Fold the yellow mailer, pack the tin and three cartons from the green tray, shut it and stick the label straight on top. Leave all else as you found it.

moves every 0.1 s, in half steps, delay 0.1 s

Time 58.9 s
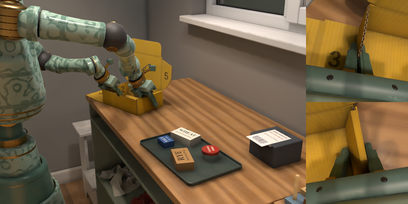C521 R496650628542587525571485431029e467560554 L457651667546577545570500428003e368609678

R504500495516500491490
R502496499525500496491
R499492503530498500500
R498504501520500498500
R500518500
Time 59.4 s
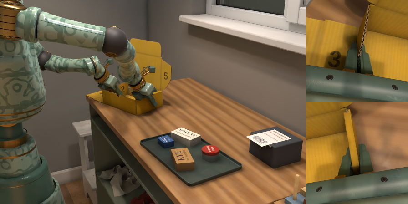C521 R497649627544580542572497430010e467564544 L457651667547577544569500428003e368609678

R500524500502500499500
R500528500
R500530500
hold
hold
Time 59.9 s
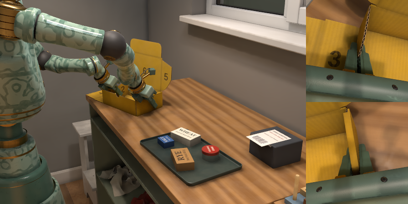C521 R497650627543580542571498430010e467565545 L457651667546577545569500428003e368609678

hold
R502520499502500495495 L497504499501500497531
R501516497498500496495 L497496499
R499514498500502496495
L497490499
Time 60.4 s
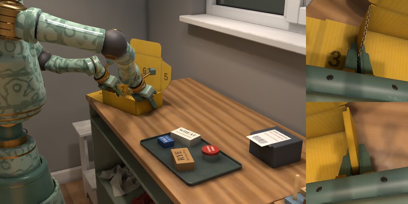C521 R497650627542581540571497430010e467564546 L457651667546577545570500428003e368609678

L489468492497500499500
L481446485494500501500e495504498
Re497510504 L479440482493500504500e496506493
L473440485494500506483e493510483
L443452495493500508500e466516484
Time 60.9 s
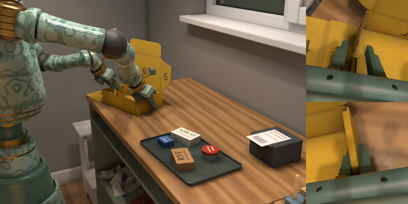C521 R497650627542581540571497430009e467563546 L453639664544580541570499428034e366611676

L410464506491500509467e438522491
L393468513491498509500e424522489
L399472512494498510500e427520483
L439482508
L480496504
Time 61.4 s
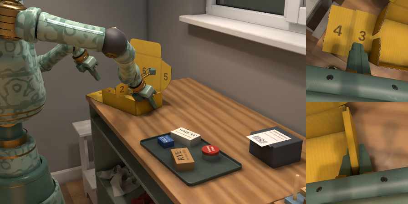C521 R497650627542581540571497430009e467563547 L429629665538585535570499428000e350616673

L496502502499500503500
hold
hold
L467530502515498485500
L434558504531496469500
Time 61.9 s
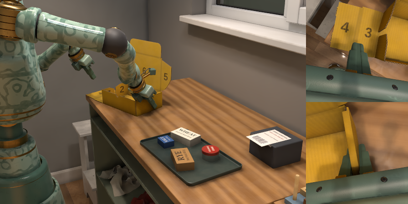C521 R497650627542581540571497430009e467563547 L428630666538585537570499429000e345615677

R501508497499500494500 L426564506536498462500e407458576
R499504498498500496500 L440560508536500462500e435466547
R501502497503502501500 L462552509538500461500e461482517
R503500496507502505500 L481542511538500461500e486498496
R503500496511500508500 L500534516534500466500e506506490
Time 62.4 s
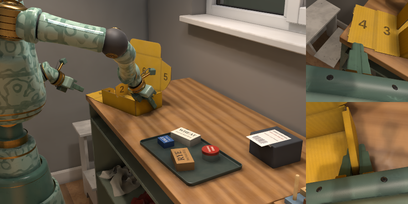C521 R496650626542582540570499429009e468563545 L412646668562548562571499429000e329608687

R502498499512498509500 L519526526527500474500
L538516541516500484500
L546504548
R501504502497500495500 L533496532496500497500
R501508502494500489500 L514488508491500496500
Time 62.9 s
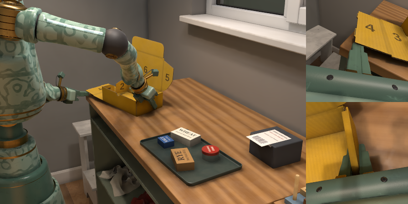C521 R497650626538581544571506429009e468563544 L420651677569526568570499429000e334608688

R499510503494500485500 L513470491481500490500
R499514503495498487500 L525452479470502487500e504490516
R499514503499498489500 L541442466462504484500e515494515
L554438457455506484516e523498508
L557444462450510488500e523490517
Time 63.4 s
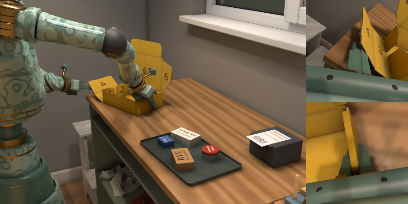C521 R497650626542582539571497429009e467563546 L427640672573535559568473432000e337607690

L555450475449516494534e521476534
L553462492452520499500e521462550
L550470500455522504500e522452556
L533480502471514505500
R500514500500494491494
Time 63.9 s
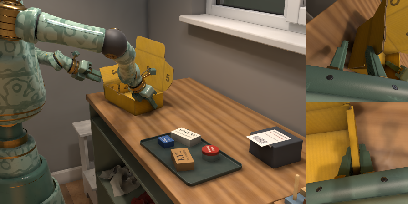C521 R497651627543582539569498428013e467564546 L440630668580553528558444441035e342598701

R500514500500496491494
R500514500500496491494 L504500500497502499500
hold
hold
hold
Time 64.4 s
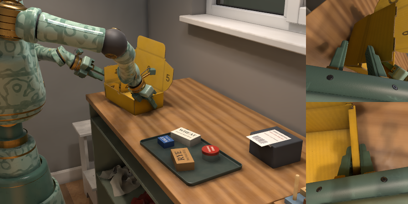C521 R497651627543582539570497429012e467564547 L441629668580554526557442442036e342598701

hold
hold
R503514496 L502500499
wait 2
R503518496 L519504492489524506511
R503522496 L534508484482546512514
R503524496 L539508476492536518500
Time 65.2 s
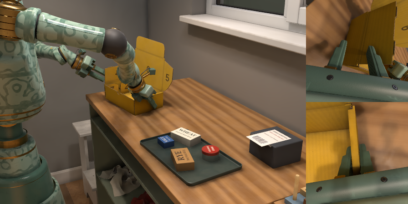C521 R496650627543581539570497429012e467564547 L444630666581559508550440437049e344591707

L540514469505518522504e567494498
L538530474517506523500e573514479
L535542490525502521500e566522471
L532534505519500515500e549512478
L535514518509500509500e532498492
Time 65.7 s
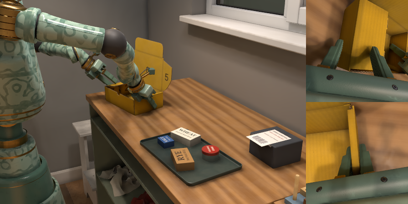C521 R496651627545581537569494428011e467564548 L453637662570570511554458427054e360593703

L533506523506500506500e524494498
L533504523506500506500e524494498
L533504523507500505500e523492496
L530504522e521492497
L521504514504498503500
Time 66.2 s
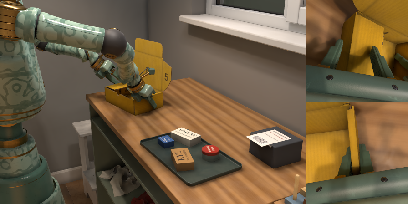C521 R496651627545581537569495428011e467564548 L461637668567573514555464425054e366591703

hold
hold
hold
L504510498507500508495
L504516495510498515492
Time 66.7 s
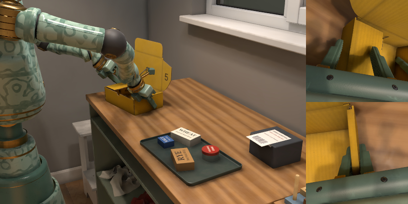C521 R496651627545581537569495428011e467564548 L462638669565574517556467424049e368591702

L504516495513496516500
L503516496514498517500
L503522496512500523500
L502526499513500527500
L502526504513500527500
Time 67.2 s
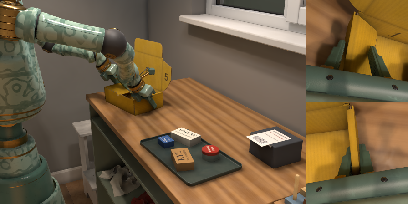C521 R496651627545582537569495428011e467564548 L462643668551582527561487422046e376593696

L502526504513500527500
L500534504514500529500
L499538507515500528485
L496526509514500517500
L494508510511500503473
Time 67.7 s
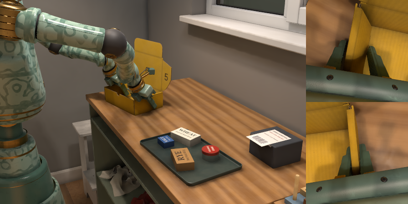C521 R496651627544582537570495428011e467564548 L461650669531588537561511422034e384593689

L492502511509500491500
L494500510509500484490
L500496504503500476490e474502519
L503494501498500471500
L503504501499500482500
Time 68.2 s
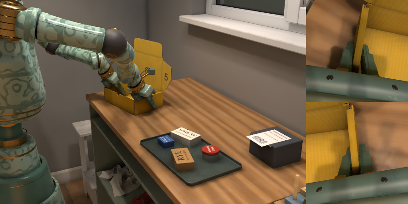C521 R496651627543582538570496429011e467564547 L460649670547580538562501421015e378594694

L501518502
L503524501
R504502500500500500500 L504502500500500500495
hold
hold
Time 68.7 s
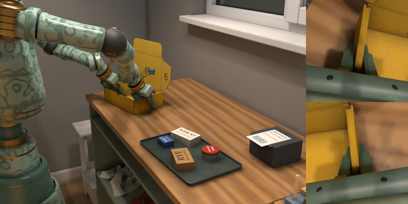C521 R497651627543583536570495428011e467563548 L461650670549579537562499421014e377595694

hold
hold
L497516499500500500500
L496528500
R500502500 L494530501
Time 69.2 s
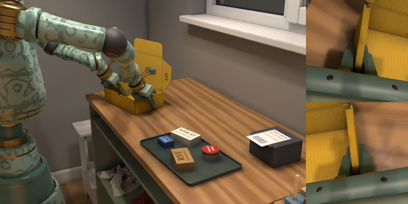C521 R497651627543583536569495428011e467563548 L461650670549579537562499422014e377595693

L494530501
L494530501503502501500
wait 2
L496530500
L494532501
L495532503
hold
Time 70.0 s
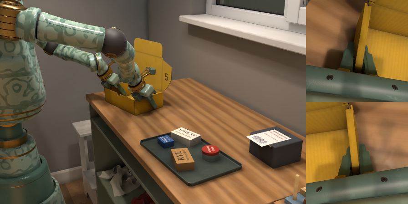C521 R497651627543583536569495428011e467563548 L461650670548580536562499421013e377595693

L495532503504500498500
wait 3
L495534503
hold
hold
L495516498504498498500
L494498494504496498490e500502496
L494492494
L501488497
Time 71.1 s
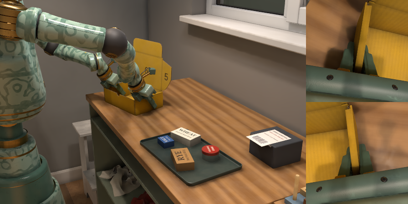C521 R497650627544582537570495429011e467563548 L460650670546580537563500423013e377595693

hold
L504496498
L502506499
L503516496502502495495
L501520497502502495495
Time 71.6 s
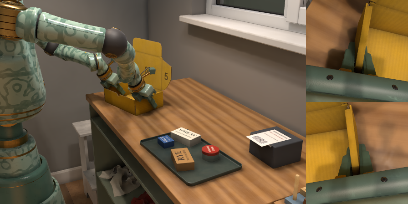C521 R497650627544582537569495428011e467563548 L460650670546580539564500423010e377595692

L501528497500502496495
L501528497
L499528498
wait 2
L499528498503502496508
L499526498
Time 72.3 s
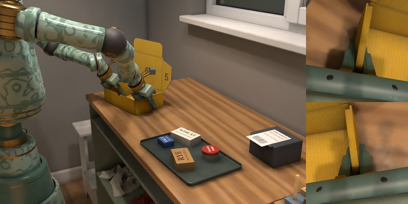C521 R497651627544583536569495428011e467563548 L460650670546580538564500423010e377595692

L499526498502502495500
L499528498
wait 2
L498530501
L496532502
L495532503
L496534505
hold
L497534504
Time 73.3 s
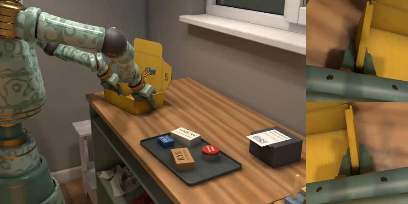C521 R497651627544582536569495428011e467563548 L460651670545581537564500423010e377595692

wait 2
R500502504502496499510 L497526504505502493505
R500502504502496499507 L496520505
L496520505506502494500
L495518507510502497500
L493518508511502499500
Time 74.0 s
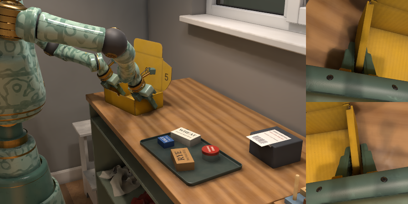C521 R496650627543582537570495429018e467563548 L460651670545581537564500423010e377595692

L491520509512502498500
L491522509511500499500
R501504502 L491526509
L491530509
L491532509
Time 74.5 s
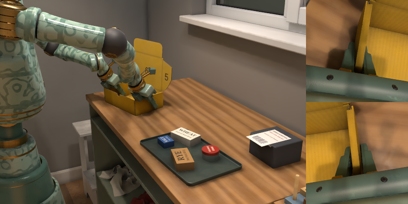C521 R497650627543582537570495429018e467563548 L460651670544581538563502422010e378595692

hold
hold
L496516505507498496510e502504499
L498500501505498497495
L501494502505498497493
L501494502504498495481
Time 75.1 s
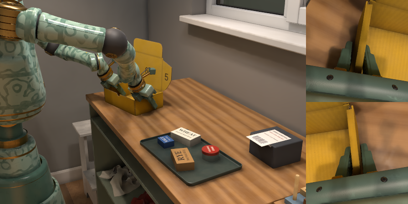C521 R496650627543582537570495429018e467563548 L460650670543582538563503423010e378595692

hold
hold
hold
L500500500504500498500
hold
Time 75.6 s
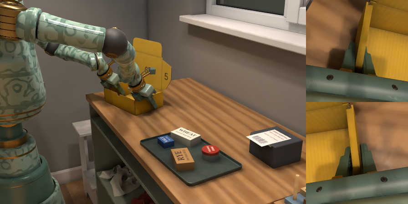C521 R496650627543582537570495429018e467563547 L460650670544581539564503423009e378595692

hold
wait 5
L500512500
L502522499502500499508
L502524499
L499522498
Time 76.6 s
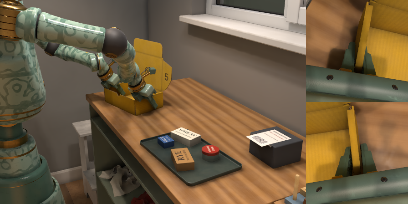C521 R496650627543582537570495429018e467563548 L460651670543581539564503423010e378595691

L500526500
L500530500
L500532500
hold
L500530500506500494500
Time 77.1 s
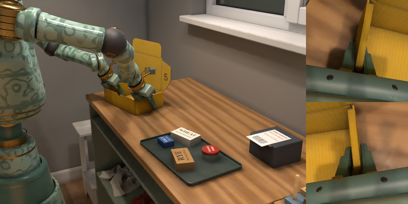C521 R496650627543582537570495429018e467563548 L460651670542582538564503423010e379595691

hold
hold
R501500497508510498511 L500510500504500491518
R499494494514518497500 L499492498502500487500
R497494495511512499500 L499488498
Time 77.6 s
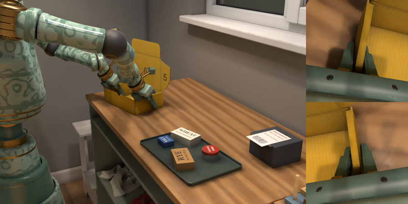C521 R496650626546580538566498425029e467565545 L460651669544582537564500423028e377596692

R496490497 L497486499
R496460497502502499500 L495460498503500496500e499488510
R492430493497502504506 L490430494498500501506e501482515
R476418481491500512500 L476418481491500512500e505482513
R470424466484500520520 L465424474485504519500
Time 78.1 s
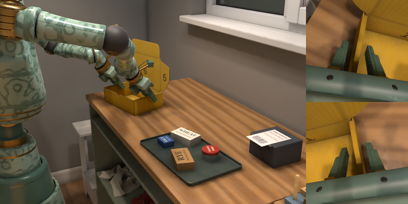C521 R494637624544582536564500423035e470556541 L457637667544583535564499423034e377593695

R504434445480500522500 L466446489490524515500
R542446427482500521521 L473472508498548508503
R559450420484498520500 L476480515500558504500
R559450416484498520514 L476480515502558504500
R548454408485500518500e494466447 L474480514502558504500
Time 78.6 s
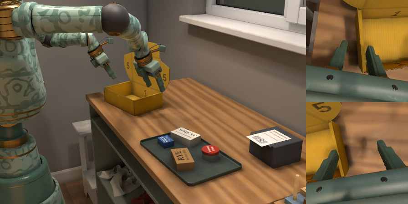C521 R503622605527594522564500423090e471541529 L450628668546588514528501404037e368585706

R533460398489500513504e490470435 L474482514500560504503
R510470392493500508500e482478417 L474480514500558504500
R491478387496500505503e473482405 L472480515502558504500
R481482385e464490401 L472482515502560504500
R477484387498502501503 L472482515502560504503
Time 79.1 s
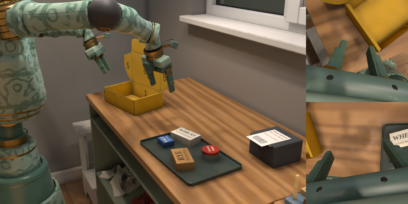C521 R505614576520597516564500424097e464535505 L442623673543589489472501404040e356574716

R477486387 L470482516502558504500
R476488385 L468482517502558504500
R476486385 L469480519502558504500
R476486385500500500505 L471482518500556504500
R477486387 L482490510499534503500
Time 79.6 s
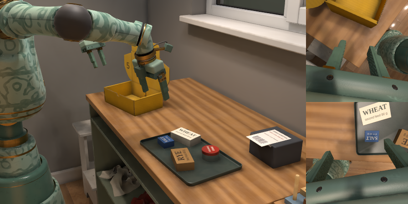C521 R499609545520597517564500423105e446538479 L434617678528591469426500432043e350567720

R477484387498500501503 L494498501500512500500
R476486385e412536439
R475486388e409540450
R475486388e415540462
R478484393500500500500e422530470
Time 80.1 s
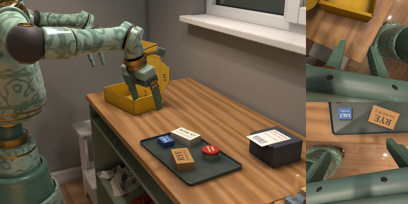C521 R492605514520597516564500423108e422548463 L433617678527591467423500436043e350567720

R484492433e456516485
Re486506496 L500500500
R502500499
hold
hold
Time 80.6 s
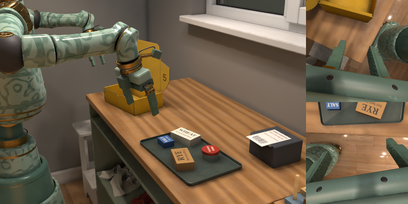C521 R491604506520597517564500423108e416550462 L434617678527591467423500436043e350567720

hold
R499498498
R499498498 L498500501
hold
hold
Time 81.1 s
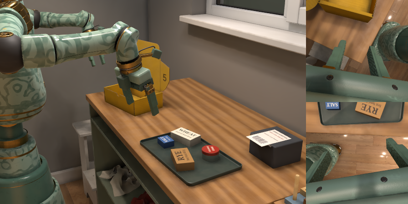C521 R490604505520597516564500423108e416550461 L433617678527591467423500436043e350567720

hold
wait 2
L496500500 B501498501
L495500503 B502496502
L493498504 B503495503
L491498505500502500500 B504493504
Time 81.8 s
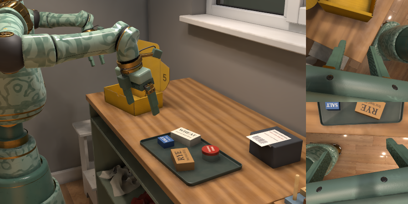C521 R492604505520597516564500423108e418550461 L433617678527591467423500436043e349567719

L488500507 B505491505
L488500507501502502500 B506490505
L489500508501504502500 B507489506
L485500510 B507488506
L482500510500502500500 B508488507
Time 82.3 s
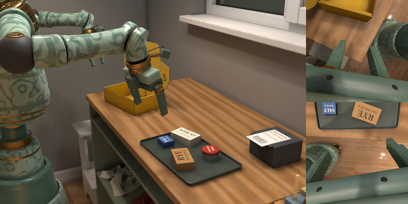C521 R499604504519597517566500425108e426550458 L433617678526591468423499436043e348565716

L482500510 B508487507
L483500511500502500500 B508487507
L485498510500504500500 B508487507
L485498510500504500500 B508487507
L485500510 B507487507
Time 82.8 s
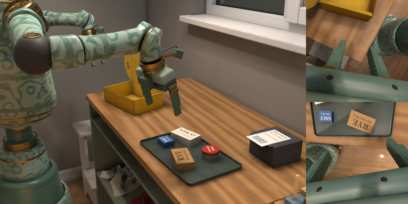C521 R508604504519597517568500427108e437550456 L433617678526591468423500436043e347563711

L484500509500502500500 B507488507
L486500508 B507489506
L489500508500502500500 B506491505
L490500508 B505492504
L489500506500502500500 B504494503
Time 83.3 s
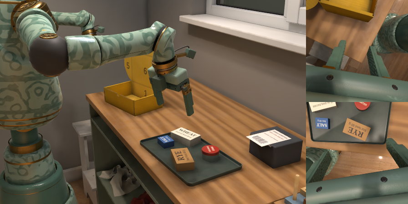C521 R515604503518597518570500428108e445550454 L433617679527591468423500436043e347561707

L492498502 B503495502
B501497502
L498500501
hold
hold
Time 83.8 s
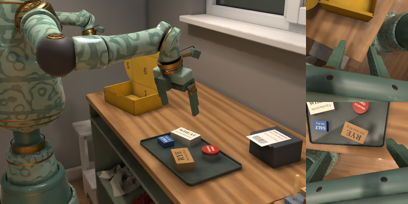C521 R517604503518597518570500429108e447550453 L433617678527591468423500436043e346561706

hold
hold
R494534506500522500500
R489566513500546500500
R486578517500552500500
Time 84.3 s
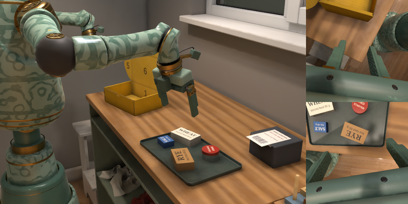C521 R517609504520597515561500421108e447549453 L433617678527591468423500436043e346561706

R486578517502552499500
R486578517502552499500
R487572514500550500500
R491544509500530500500
R496514505502510499500
